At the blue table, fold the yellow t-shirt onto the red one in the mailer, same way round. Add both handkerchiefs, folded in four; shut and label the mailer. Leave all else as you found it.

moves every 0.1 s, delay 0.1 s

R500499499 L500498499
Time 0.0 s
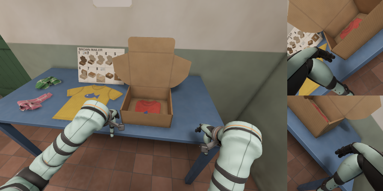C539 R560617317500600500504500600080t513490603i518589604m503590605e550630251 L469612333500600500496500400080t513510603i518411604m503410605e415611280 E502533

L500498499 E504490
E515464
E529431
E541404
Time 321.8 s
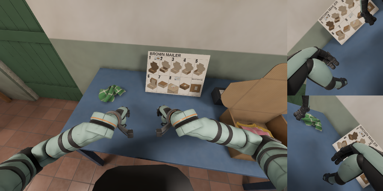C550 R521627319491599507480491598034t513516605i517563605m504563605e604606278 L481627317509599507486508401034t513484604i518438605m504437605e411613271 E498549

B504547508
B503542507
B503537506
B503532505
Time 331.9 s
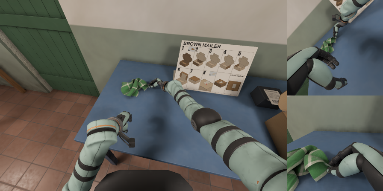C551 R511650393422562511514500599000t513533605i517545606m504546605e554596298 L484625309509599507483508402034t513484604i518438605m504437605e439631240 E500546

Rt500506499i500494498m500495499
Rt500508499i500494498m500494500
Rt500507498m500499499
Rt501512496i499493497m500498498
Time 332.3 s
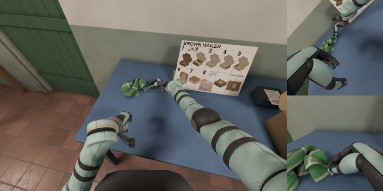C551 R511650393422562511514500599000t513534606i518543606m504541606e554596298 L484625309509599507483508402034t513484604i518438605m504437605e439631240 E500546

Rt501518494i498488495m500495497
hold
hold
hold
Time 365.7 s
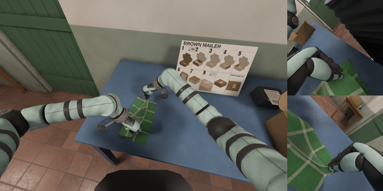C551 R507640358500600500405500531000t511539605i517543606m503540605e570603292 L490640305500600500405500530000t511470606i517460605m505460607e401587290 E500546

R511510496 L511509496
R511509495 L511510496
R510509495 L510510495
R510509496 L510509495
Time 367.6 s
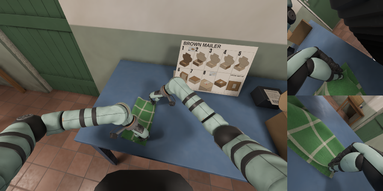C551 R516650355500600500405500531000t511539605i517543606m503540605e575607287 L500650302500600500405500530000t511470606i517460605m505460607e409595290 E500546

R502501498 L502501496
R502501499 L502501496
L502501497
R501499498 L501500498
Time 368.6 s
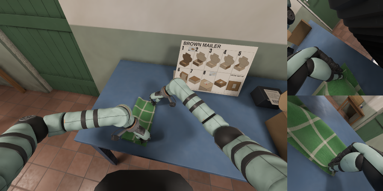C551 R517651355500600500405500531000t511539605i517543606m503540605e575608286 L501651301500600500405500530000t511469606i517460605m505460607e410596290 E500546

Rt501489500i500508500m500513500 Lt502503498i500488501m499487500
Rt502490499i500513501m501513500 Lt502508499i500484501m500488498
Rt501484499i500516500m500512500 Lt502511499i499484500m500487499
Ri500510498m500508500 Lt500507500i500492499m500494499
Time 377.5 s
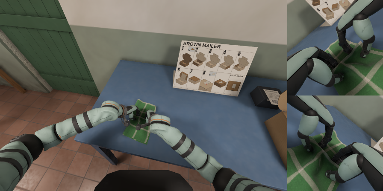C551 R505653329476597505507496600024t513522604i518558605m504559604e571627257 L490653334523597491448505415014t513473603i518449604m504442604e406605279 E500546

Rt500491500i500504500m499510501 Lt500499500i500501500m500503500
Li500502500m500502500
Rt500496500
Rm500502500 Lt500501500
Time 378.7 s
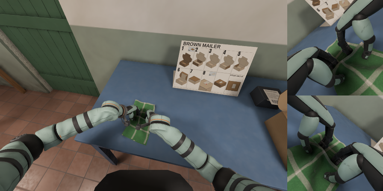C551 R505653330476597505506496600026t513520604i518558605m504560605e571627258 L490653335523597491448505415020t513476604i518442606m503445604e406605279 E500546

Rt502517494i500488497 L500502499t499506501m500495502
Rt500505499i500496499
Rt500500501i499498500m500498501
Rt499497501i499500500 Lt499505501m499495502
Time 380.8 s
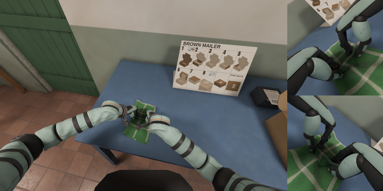C551 R505653330476597505507496600001t513534602i517547604m504549604e571627258 L490653335523597491448505415003t513468605i518456606m504449605e406605279 E500546

Lt502481493i499513495
Lm500503499
L500503499i497513495m500504499
hold
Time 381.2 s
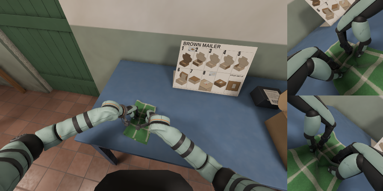C551 R505653329476597506507496600001t513534602i517547604m504549604e571627258 L491653334523597491448505415001t512467605i517456606m504451604e406605279 E500546

hold
hold
R501497500 L498498500
R501491500 L498493500
R500484500500501501500e501497506 L499485500499499500500t504481493
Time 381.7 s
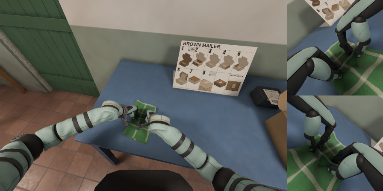C551 R505652330476597505507496600001t513534602i517547604m504548604e570627258 L490652334523597491448504415000t510467605i515456606m504453604e406605279 E500546

R501479498i500493498e505495511 L500479499
R501478498499501501500e501496509 L501477499500499499500
R501478499499501501500t501509497m500498499e496498506 L500478499499499499500
R501478499500501501500m500497499e498497509 L500479499499499500500
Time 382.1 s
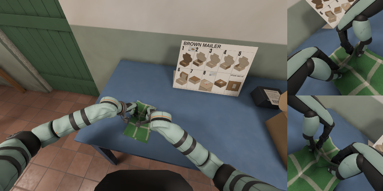C551 R505645329475597505508497600000t513534602i517547604m504548604e571625260 L490645334524597491449504414000t510467605i515456606m504453604e404602280 E500546

R501478500500501501500e501495512 L500479499499499500500
R501478500e498496511 L500478500
R501479499499501501500i499493497e494497507 L500478500499499500500
R500478499t501510496e496496510 L500478499
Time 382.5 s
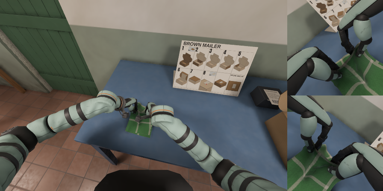C551 R505635329474596505509497600000t513534603i518547604m504547604e570624264 L490636334524596489451503413000t510467605i514456606m504453604e403598283 E500546

R501478499500501501500e500493514 L500478499499499499500
R501479499e502492516 L500479499
R501478499499501501500e501491516 L500479499499499500500
R501478500499502501500e497493513 L501478499
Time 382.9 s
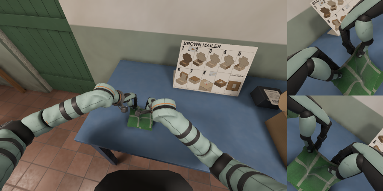C551 R505626329473596505511498599000t513534603i517547604m504547604e570622269 L490626334525596489452502412000t510467605i514456606m504453604e402594286 E500546

R501478500e496493512 L500478499499499500500
R501478499500501501500e498492513 L500478499499499499500
R501478499e495493512 L500479499
R501479499500501501500e495493512 L500479500499499500500
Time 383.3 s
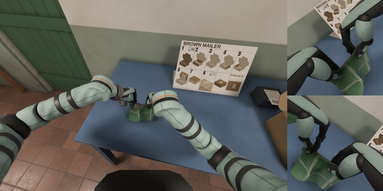C551 R505617329471596505513499599000t513534603i517547604m504547604e569618275 L490617334526596488453501412000t510467605i514456606m504453604e401589289 E500546

R501478499e498490515 L500478499
R501479499499501500500e500488516 L500479499499499500500
R501482499499501501500e501488515 L500482499
R501485499e500492510 L500486499
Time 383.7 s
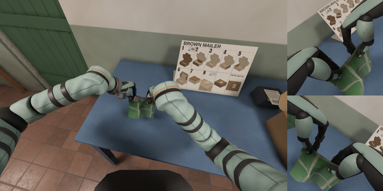C551 R505608329470595504514500599000t513534603i517547604m504547604e567614281 L490608334527595487455500411000t510467605i514456606m504453604e400583292 E500546

R501489499 L501489499500500499500
R501493499
L500498499
hold
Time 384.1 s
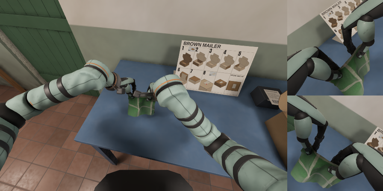C551 R505604329469595504515501599000t513534603i517547604m504547604e566612283 L490604334528595486455500411000t510467605i514456606m504453604e400581293 E500546

hold
hold
hold
L500498499
R501494498e501495500 L500493499e499490501
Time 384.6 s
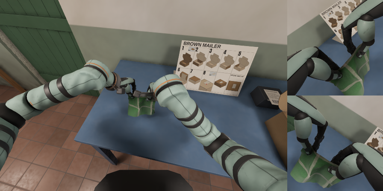C551 R505604329470595504515500599000t513534603i517547604m504547604e566612283 L490604334528595486455500411000t510467605i514456606m504453604e400581293 E500546

R501486498e501486499 L501486499e498476501
R501478498e502477499 L500478498e498467499
R501473497e501474499 L500473498e499465499
R501473498e501474499 L500474498e500467499
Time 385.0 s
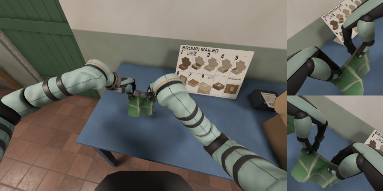C550 R505603332470595504515500599000t513534603i517547604m504547604e566613285 L490603336528595487455500411000t510467605i514456606m504453604e399578295 E500546

R500477499e503475499 L500478499e500471498
R501480500e504476498 L500480500e501474498
R501480500e504477498 L501480500e501474498
R501480499e503477498 L501480500e501474498
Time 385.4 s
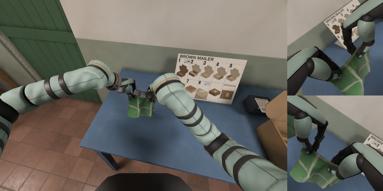C548 R505603335470595504515501599000t513534603i517547604m504547604e566612289 L490603340528595486455500411000t510467605i514456606m504453604e399574298 E500546

R501483498e505478497 L500483499e501477498
R501489498e507481496 L500489498e501482497
Le501490499
hold
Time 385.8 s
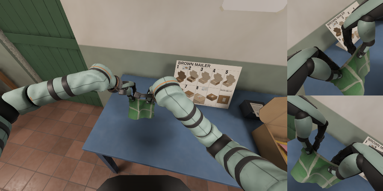C547 R505606338470595504515500599000t513534603i517547604m504547604e568611290 L490606342527595486455500411000t510467605i514456606m504453604e399572299 E500546

L500500500
R500497500
hold
hold
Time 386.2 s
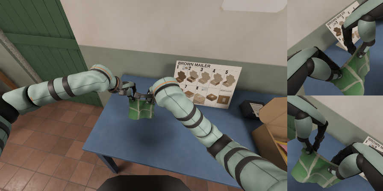C547 R505606338470595504515501599000t513534603i517547604m504547604e569611289 L490606342528595486455500411000t510467605i514456606m504453604e399571299 E500546

B499497499
B498490497
B495480495
L506498498500500501500 B492470492
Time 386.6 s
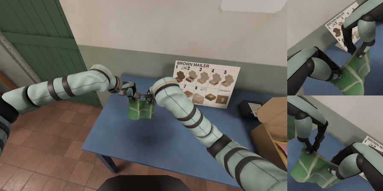C547 R506606337470595504515500599000t513534603i517547604m504547604e570611289 L491606342528595486455500411000t510467605i514456606m504453604e400571299 E500546

B490460489
B488453487
B487447486
B485442484
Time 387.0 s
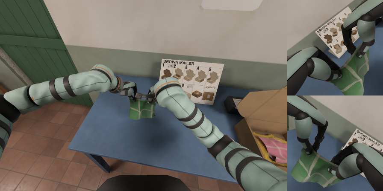C547 R506606337469595504515501599000t513534603i517547604m504547604e566611290 L491606342527595486455500411000t510467605i514456606m504453604e397571299 E500546

B484438483
B484437483
B484437483
L501498499 B484439483
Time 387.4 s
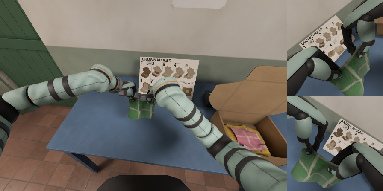C547 R505606337470595504515500599000t513534603i517547604m504547604e565611290 L490606342527595486455500411000t510467605i514456606m504453604e395571299 E500546

B485442484
B486447486
B488453488
B490460489
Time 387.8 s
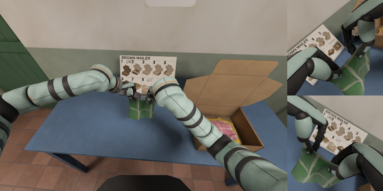C547 R505606338469595504515501599000t513534603i517547604m504547604e564611290 L490606342527595486455500411000t510467605i514456606m504453604e395571300 E500546

B492469491
B495479494
B498489497
B500495499
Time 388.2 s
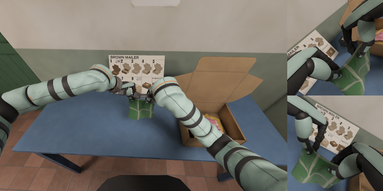C547 R504606338469595504515500599000t513534603i517547604m504547604e566611290 L489606343527595486455500411000t510467605i514456606m504453604e396571300 E500546

B501491500
B502481500
B504470500
B505461500
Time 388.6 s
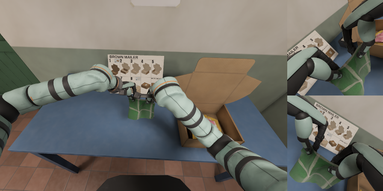C547 R507606338471595504515500599000t513534603i517547604m504547604e571611289 L492606342528595486455500411000t510467605i514456606m504453604e402571299 E500546

B506453500
B507446500
B508440500
B508437500
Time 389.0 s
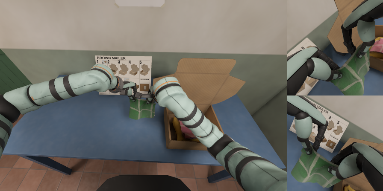C547 R506606338469595504515500599000t513534603i517547604m504547604e566611289 L491606342527595486455500411000t510467605i514456606m504453604e396571299 E500546

B508436499
B508435499
B508435499
B508439500
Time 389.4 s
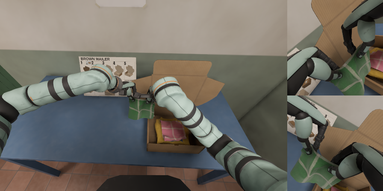C547 R505606338470595504515500599000t513534603i517547604m504547604e565611289 L490606342527595486455500411000t510467605i514456606m504453604e396571299 E500546

B507444500
B506450500
B506457499
B505466499
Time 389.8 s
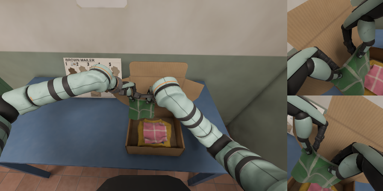C547 R505606338469595504515501599000t513534603i517547604m504547604e565611289 L490606342527595486455500411000t510467605i514456606m504453604e395571299 E500546

B503476500
B502486500
hold
hold
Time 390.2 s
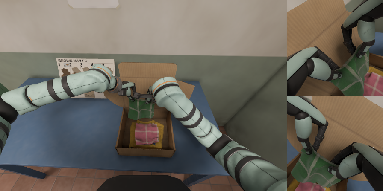C547 R504606337469595504515501599000t513534603i517547604m504547604e566611289 L489606342527595486455500411000t510467605i514456606m504453604e396571299 E500546

hold
hold
hold
hold
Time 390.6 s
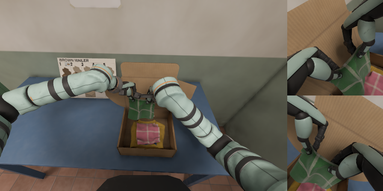C547 R506606338470595504515500599000t513534603i517547604m504547604e570611289 L491606342528595486455500411000t510467605i514456606m504453604e400571299 E500546

hold
hold
hold
hold
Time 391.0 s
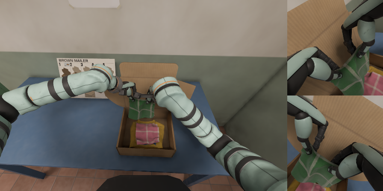C547 R505606338469595504515500599000t513534603i517547604m504547604e568611289 L490606342527595486455500411000t510467605i514456606m504453604e399571299 E500546

E499501
E496507
E493513
E493513
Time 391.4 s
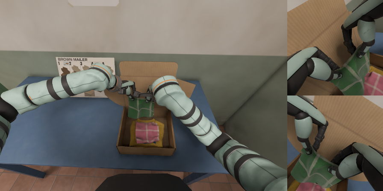C548 R504606338470595504514500599000t513534603i517547604m504547604e568611290 L489606342527595487456500410000t510467605i514456606m504453604e398571298 E500547

hold
hold
hold
hold
hold
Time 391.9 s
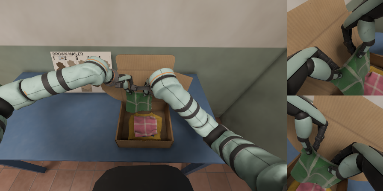C550 R502605338469595503512500599000t513534603i517547604m504547604e567610292 L487605342528595487458500409000t510467605i514456606m504453604e397570297 E498549

hold
R503502501502499500500 L502502500502498500500
R505507503505498500500 L504507501505497499500
R506510505508496500500 L506511502507496498500
R508512506509495499500 L507512503509494498500
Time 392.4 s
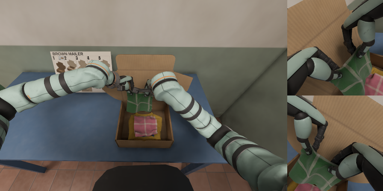C550 R503607340470595507510495599000t513534603i517547604m504547604e570610291 L488608343529595493461505408000t510467605i514456606m504453604e398573296 E498549

R509514507510495499500 L508514504510493498500
R509515507510495500500 L508514504510493498500
R509515507510494500500 L507514503510493498500
R508514507510494499500 L507515503510493498500
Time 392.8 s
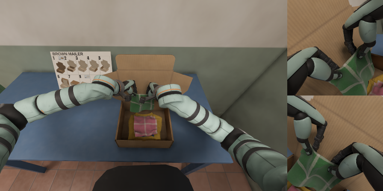C550 R507614344470593519501480598000t513534603i517547604m504547604e581610288 L491614346532594509471519406000t510467605i514456606m504453604e400583294 E498549

R508514507509495499500 L507515504510494498500
R508515507509495500500 L507514504510494498500
R508513507509495500500e518496493 L507513503509494498500
R507512506509496499500e515496494 L506512503508494499500
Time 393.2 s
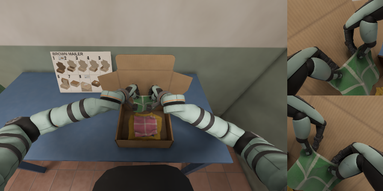C550 R510621348469590530493466594000t513534603i517547604m504547604e591609284 L494621349533591526480534408000t510467605i514456606m504453604e405595290 E498549

R505509504507497500500 L505509502507495499500
R504506503504498500500 L503505501505497499500
R502503501502499500500 L501502500
R500500499 L500500499
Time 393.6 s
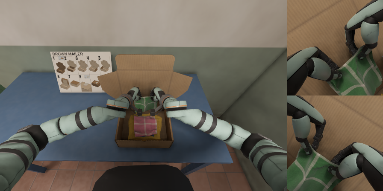C550 R512625350468588536489458590000t513535603i517547604m504547604e595608281 L496625350533588535486542410000t510467605i514456606m504453604e409602286 E498549

R500502499 L499503499
R500505499 L499506499
R500509499499500500500 L500509499
R500511498 L500512498499499500500e501502498
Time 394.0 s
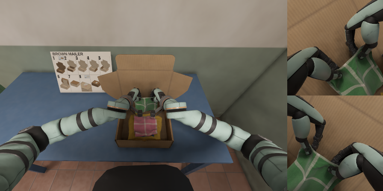C550 R512628350468588536489458590000t513535603i517547604m504547604e596608281 L496628350533588536486542410000t510467605i514456606m504453604e409603286 E498549

R500512497499500500500 L499512497
R500512496 L499512496499500500500
R500512494498500500500 L500512495498500500500
R500511493498500500500 L500511493498500500500
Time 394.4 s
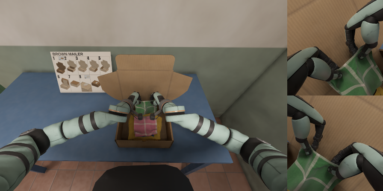C550 R512634349468588535489460591000t513535603i517547604m504547604e595610279 L496634349533588534487540409000t510467605i514456606m504453604e410605284 E498549

R500510493498500500500 L500511492498500500500
R500510492498500500500 L500510492498500500500
R500511491498500500500e501502497 L499510492498500500500
R500511491497500500500 L499510491497500500500
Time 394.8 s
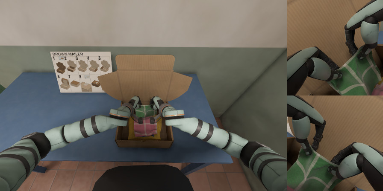C550 R512639346468589532489463592000t513534603i517547604m504547604e595612276 L496639346533589531487537408000t510467605i514456606m504453604e410607282 E498549

R500510491497500500500 L500510491497500500500
R500509491497500500500 L500509490497500500500
R500508490497500500500 L499509489497500500500
R500508489497500500500 L499509489497500500500e498500498
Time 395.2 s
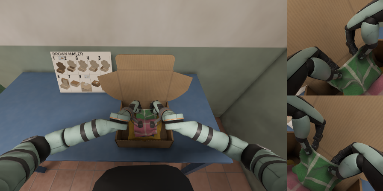C550 R512644342468591527489468594000t513534603i517547604m504547604e595613274 L496644342533591527487533406000t510467605i514456606m504453604e410609279 E498549

R500508488496500500500 L500508489496500500500e498500499
R500507488496500500500 L500507489496500500500
R500507488496500500500 L500507488496500500500
R500507488496500500500 L499507488496500500500
